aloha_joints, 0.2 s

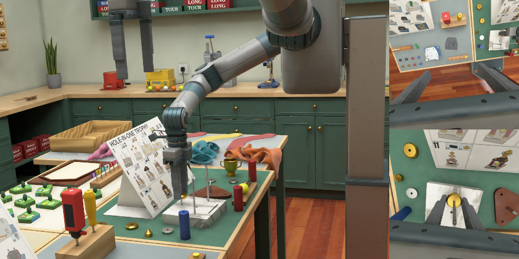R joints 65 0 -103 88 -115 78 -82, 469 121 78, 0 -1 -100, -9 -100 1, 41. L joints 9 113 2 117 116 -89 26, 396 516 534, 0 0 -100, 0 -100 0, 128. Torso joints 875. Base. Camera -126 1547 642, 34 -91 -22, -94 -34 -6
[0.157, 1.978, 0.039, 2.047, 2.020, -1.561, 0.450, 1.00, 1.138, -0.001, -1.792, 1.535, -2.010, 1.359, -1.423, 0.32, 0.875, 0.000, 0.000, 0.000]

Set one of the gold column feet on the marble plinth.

[0.157, 1.978, 0.039, 2.047, 2.020, -1.561, 0.450, 1.00, 1.103, -0.007, -1.815, 1.487, -2.039, 1.317, -1.442, 0.24, 0.875, 0.000, 0.000, 0.000]
